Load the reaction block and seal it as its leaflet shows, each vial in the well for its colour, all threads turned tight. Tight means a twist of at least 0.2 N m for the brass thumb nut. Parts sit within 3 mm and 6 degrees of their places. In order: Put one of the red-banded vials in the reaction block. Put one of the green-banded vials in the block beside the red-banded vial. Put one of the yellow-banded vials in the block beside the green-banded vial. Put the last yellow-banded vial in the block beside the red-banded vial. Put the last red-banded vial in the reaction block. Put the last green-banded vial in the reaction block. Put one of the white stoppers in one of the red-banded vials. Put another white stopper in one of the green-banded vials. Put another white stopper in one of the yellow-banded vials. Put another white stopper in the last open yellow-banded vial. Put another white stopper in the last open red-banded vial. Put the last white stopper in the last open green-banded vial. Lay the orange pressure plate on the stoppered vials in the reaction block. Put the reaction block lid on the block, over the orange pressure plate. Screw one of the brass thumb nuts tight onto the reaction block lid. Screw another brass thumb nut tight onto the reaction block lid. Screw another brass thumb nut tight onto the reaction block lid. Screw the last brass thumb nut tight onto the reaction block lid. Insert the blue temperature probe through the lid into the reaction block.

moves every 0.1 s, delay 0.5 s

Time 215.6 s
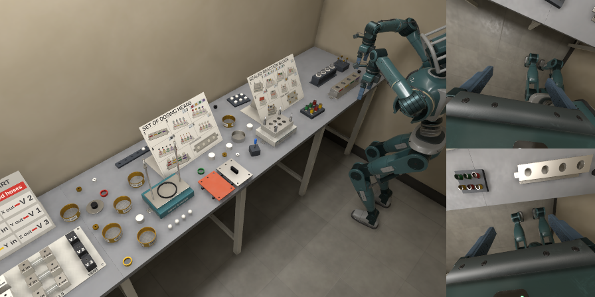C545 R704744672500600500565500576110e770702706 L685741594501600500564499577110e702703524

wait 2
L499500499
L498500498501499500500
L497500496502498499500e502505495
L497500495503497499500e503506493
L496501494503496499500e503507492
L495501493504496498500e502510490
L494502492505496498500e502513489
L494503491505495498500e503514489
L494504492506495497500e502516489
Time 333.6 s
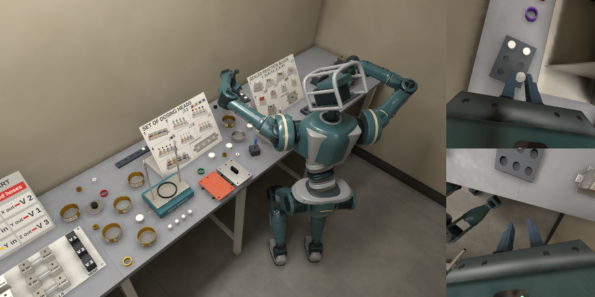C545 R675775636501600500532500595027e738735598 L524797670534588533569501427019e505740578

L514478458500519500500
L517478461500519500500
L519480464499519500500
L522483467499519500500
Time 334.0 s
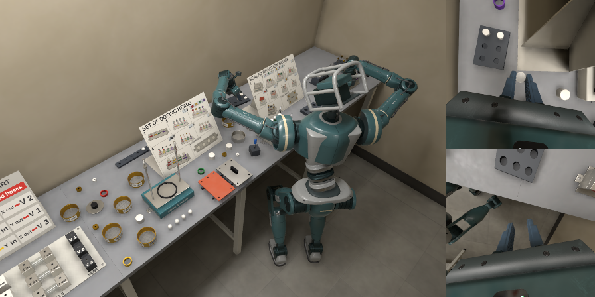C545 R675775636501600500532500595027e738735598 L525789650540588525551501414019e497740561

L525486469499519500500
L528490471499520500500
L531493474499520499500
L535497477499519499500
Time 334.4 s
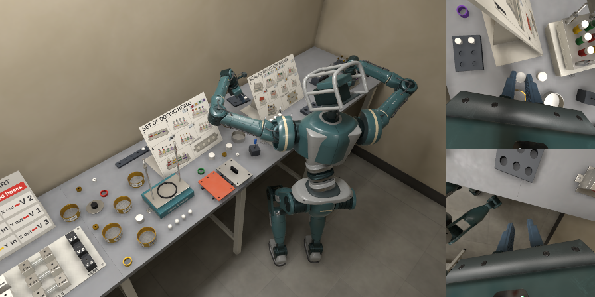C545 R675775636501600500532500595027e738735598 L531779631545588513526501404019e494742551

L537500479500519500500
L539501480500519500500e506486513
L540502481499519499500e508484516
L540504481500519499500
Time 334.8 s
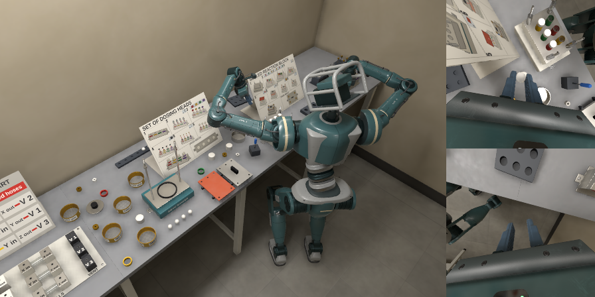C545 R675775636501600500532500595027e738735598 L542773618546589499498501400019e494742549

L536505482500518500500
L529508481500518500500
L520513482500518499500
L511518482500519499500
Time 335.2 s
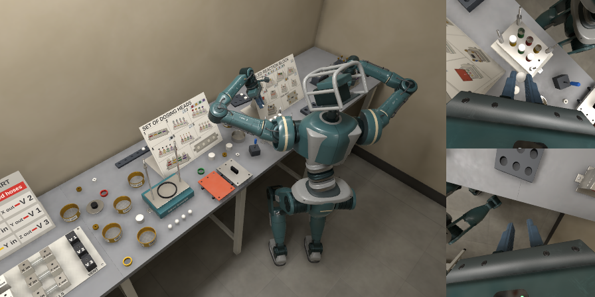C545 R675775636501600500532500595027e738735598 L558773608544589486469500405019e495738553

L504521484500518500500
L500520487500515500500
L497515491500511500500
L497508495
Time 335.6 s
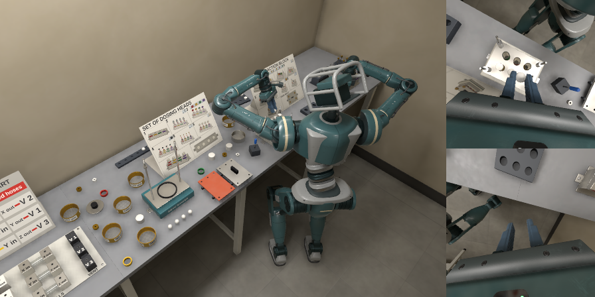C545 R675775636501600500532500595027e738735598 L573775600538589474444500417019e500733562

L499502498500501500500
hold
hold
hold
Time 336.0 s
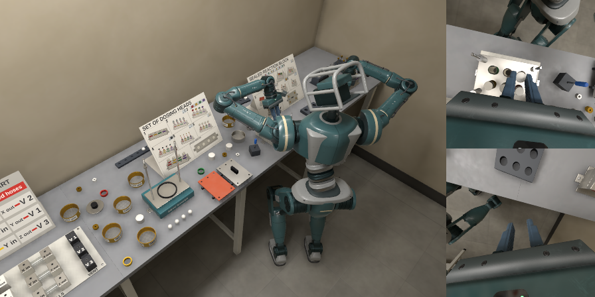C545 R675775636501600500532500595027e738735598 L576784594530589465424500435019e501734566

L501502501
L501505501499500500500
L501506500
L501506500e501498501
L500506500
